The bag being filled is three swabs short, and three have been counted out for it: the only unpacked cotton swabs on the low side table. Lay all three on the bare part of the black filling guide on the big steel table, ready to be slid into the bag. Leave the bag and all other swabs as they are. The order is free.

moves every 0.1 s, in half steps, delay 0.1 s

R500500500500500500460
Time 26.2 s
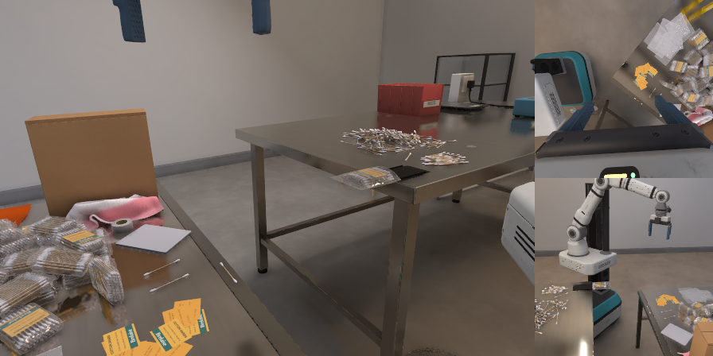C518 R483493328500600500403500526110e574418328

R497508505500502500460
R492520516500504500460
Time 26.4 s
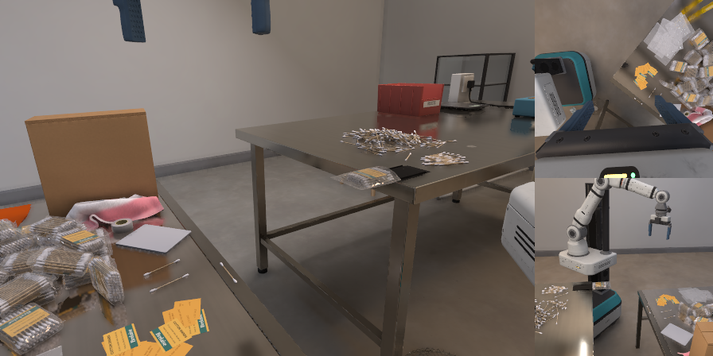C518 R483494328500600500404500527100e574418329

R482536529500508500460
R476552539502512500465
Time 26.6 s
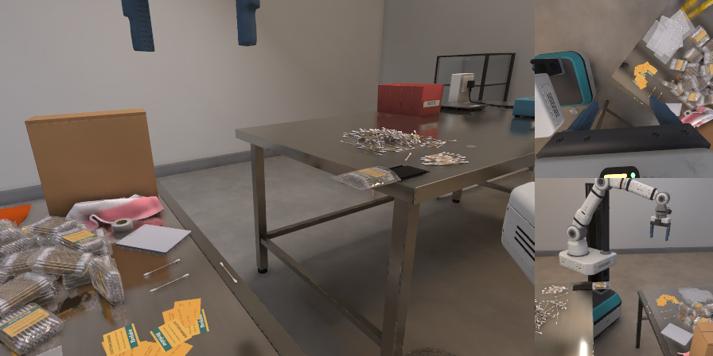C518 R481498331500600500404500529082e572419330

R469566550502514500500
R465574555500516500500
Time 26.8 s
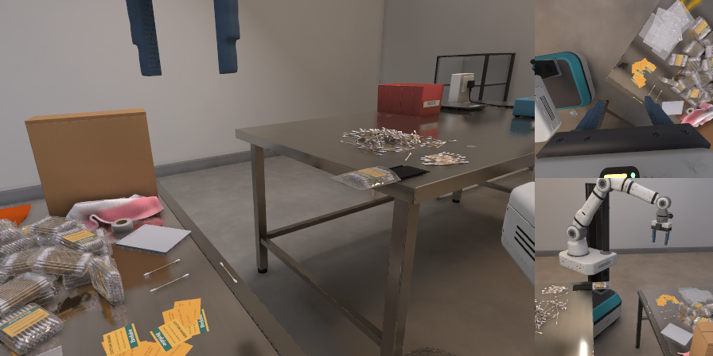C518 R478505336500600500406500534064e567423332

R463576557500518500500
R465578557500518502500
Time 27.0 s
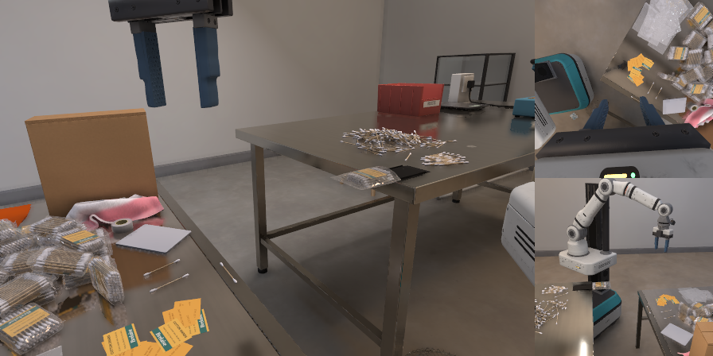C518 R474513342501600500409501541056e561428335

R464576559500518502500
R464576559500518500500
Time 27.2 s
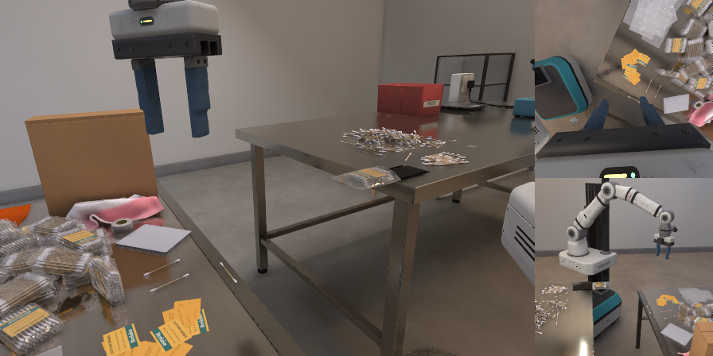C518 R470522349500600500412500547056e556433338

R463578557502516500500
R465578557501518502500
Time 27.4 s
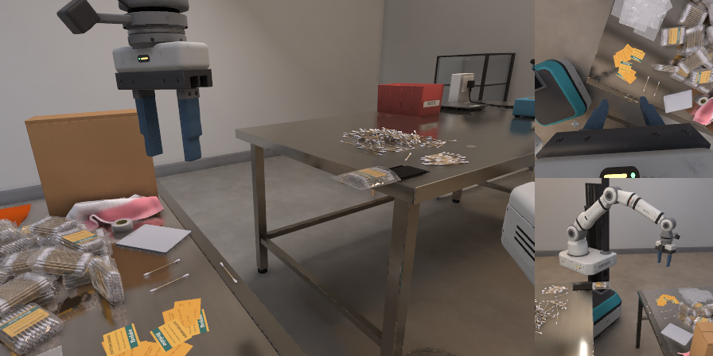C518 R465530355501600500415501553056e551440341

R465580555500518502500
R466582553500518500500
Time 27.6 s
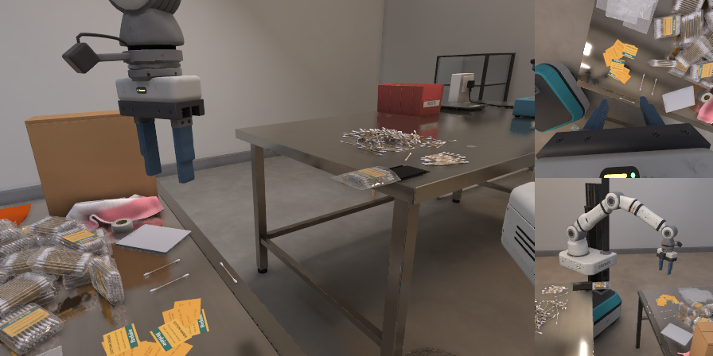C518 R461539361500600500419500559056e546447345

R468584552500518500500
R471584548501518502500
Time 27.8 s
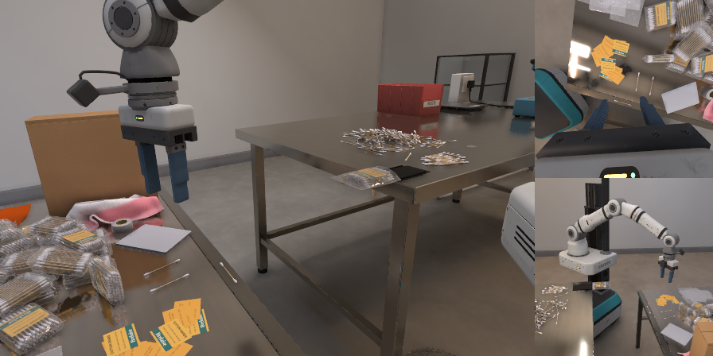C518 R458548367501600500423501564056e542456348

R475586543501516502500
R477586535500516500500
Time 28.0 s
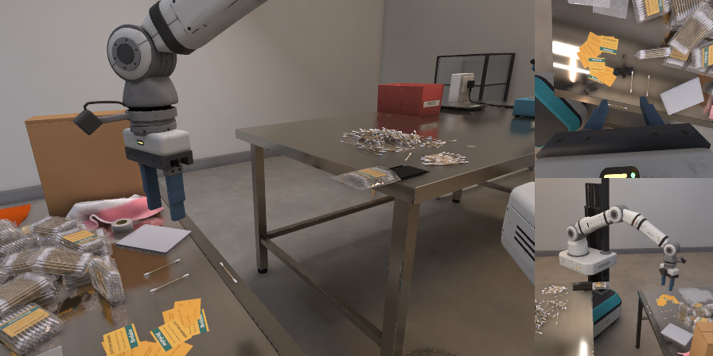C518 R455558372500600500427500569056e538464351

R483580527500514500500
R490568514501510502500
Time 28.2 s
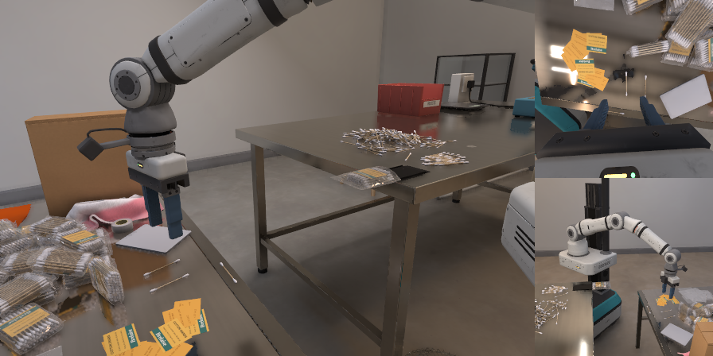C518 R453567375501600500431501573056e536473353

R497550505
R500534502500502500500
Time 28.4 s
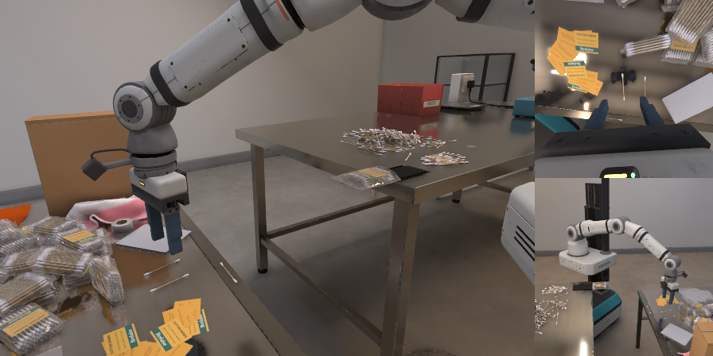C518 R452573375500600500433500574056e535477354

R500520500
hold
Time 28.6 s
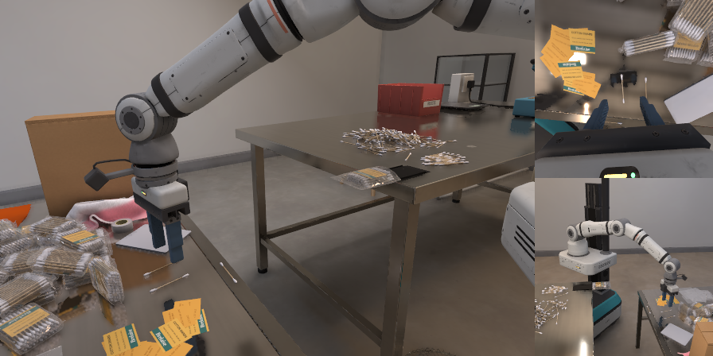C518 R452575376500600500433500574056e534479354

hold
hold
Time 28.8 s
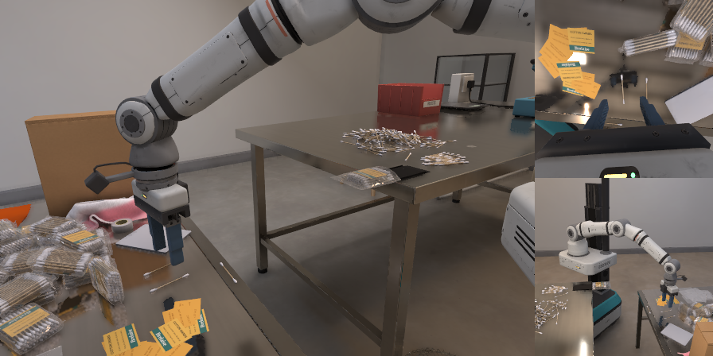C518 R452576375500600500433500574056e534479354

hold
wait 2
R499514498500500500466
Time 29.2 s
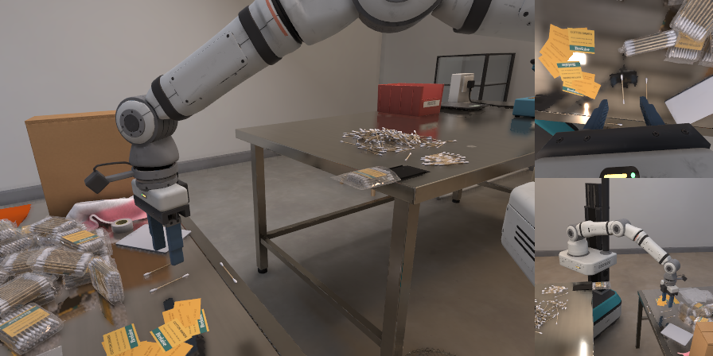C518 R452576375500600500433500574056e534479354

R499530498
R499542496500502500500
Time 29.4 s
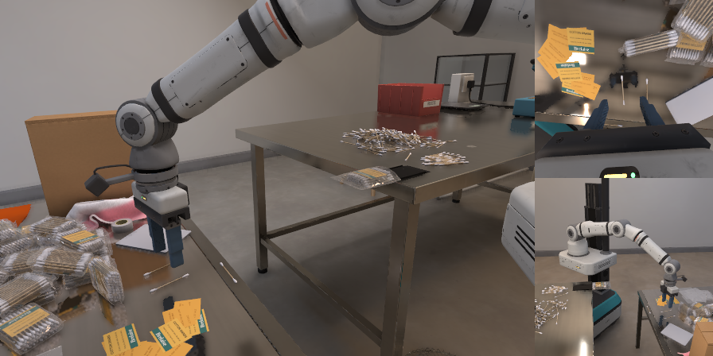C518 R452579375500600500433500574052e534482354

R497544495
R499540496500502500500
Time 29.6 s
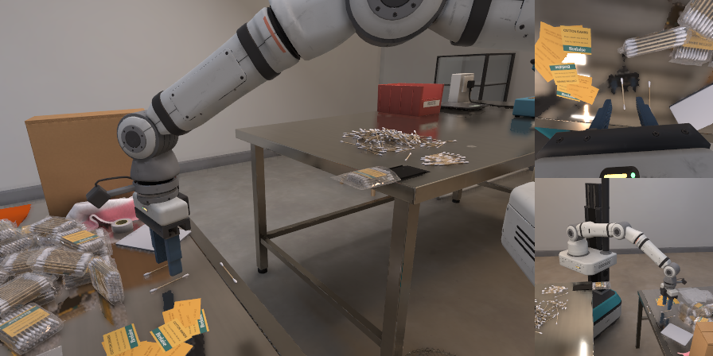C518 R452584375500600500434500575034e533485354

R500532498
R500522500
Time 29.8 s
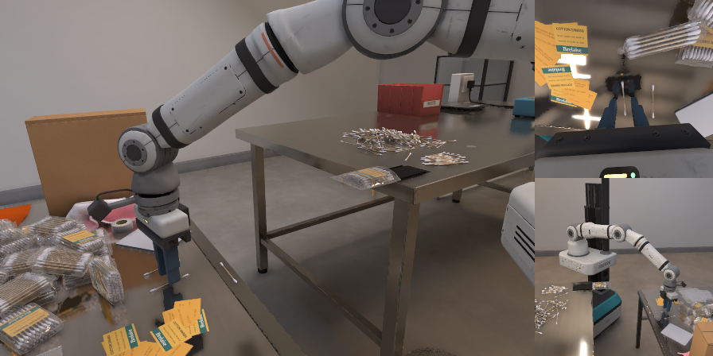C518 R452587374500600500434500575022e532488354

R500516500
hold
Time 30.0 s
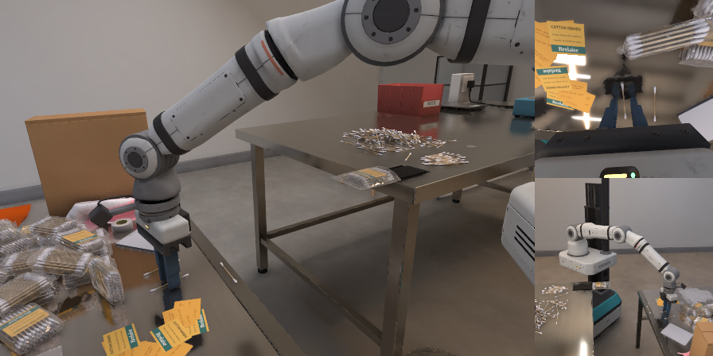C518 R452589374500600500434500575022e532489354

R500500500
R500500500500500500478
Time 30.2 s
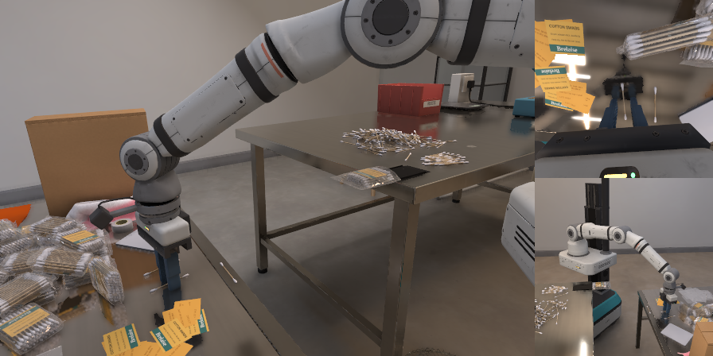C518 R452589374500600500434500575022e532489354

hold
hold
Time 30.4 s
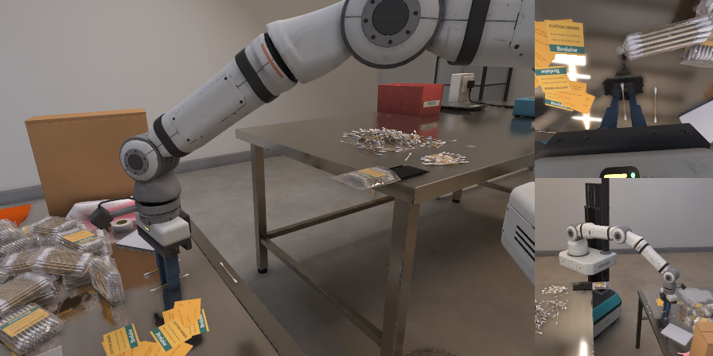C518 R452589374500600500434500575011e532489354

hold
hold
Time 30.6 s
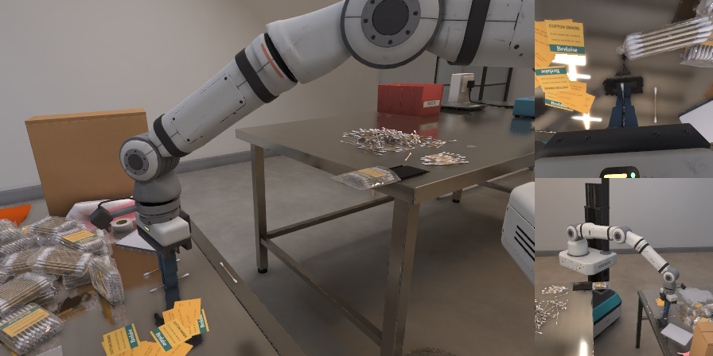C518 R452589374500600500434500575001e532490354

hold
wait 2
R500482500
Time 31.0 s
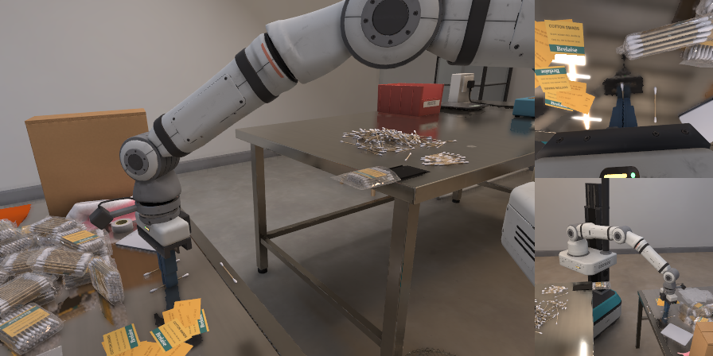C518 R452589374500600500434500575001e532489354

R504462501
R517440506500502502500
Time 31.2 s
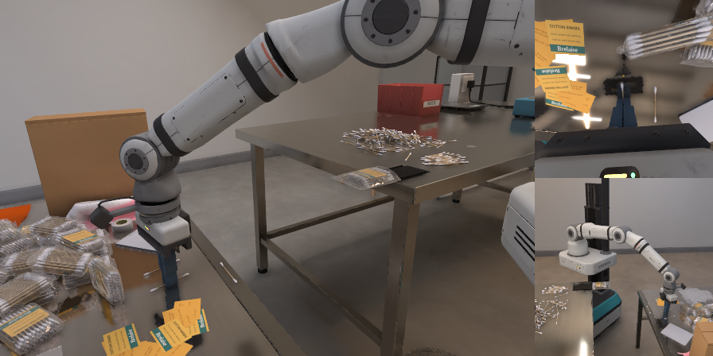C518 R452587374500600500434500575001e533486354

R534426513500504500500
R555420518500504500500
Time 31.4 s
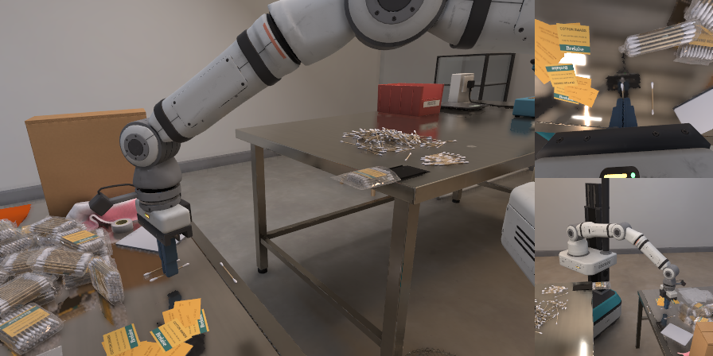C518 R454580375500600500435500576001e535476354

R572426524500504500500
R583434529500504500500
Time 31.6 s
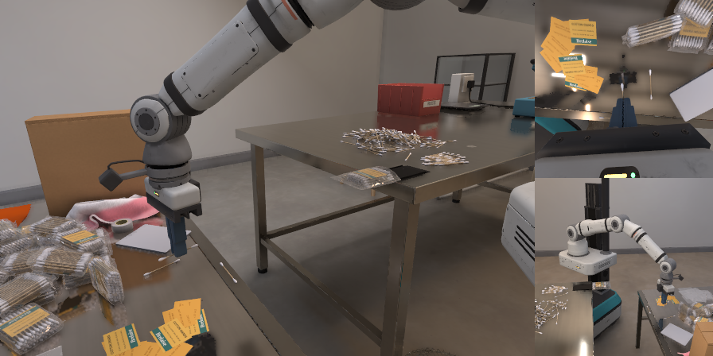C518 R461571378499600500436499577001e540463356

R590442529500504498500
R594448530500504498500
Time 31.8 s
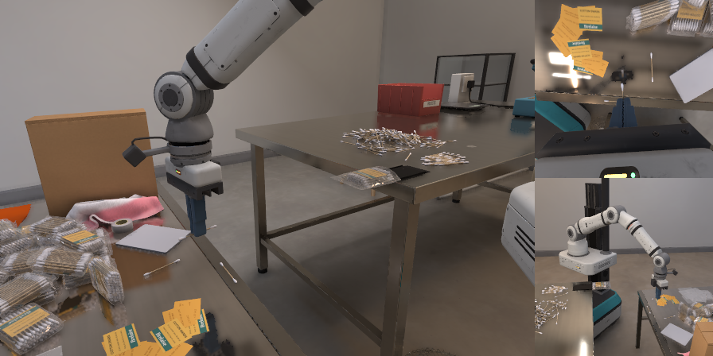C518 R470564381499600500437499578001e546452357

R593452532499504498500
R595454532499504498500
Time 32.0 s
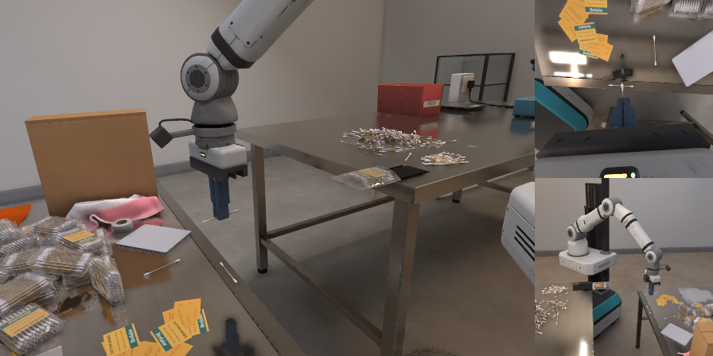C518 R481559384499600500439499579001e553444358

R597456533500504498500
R597458533500506500500
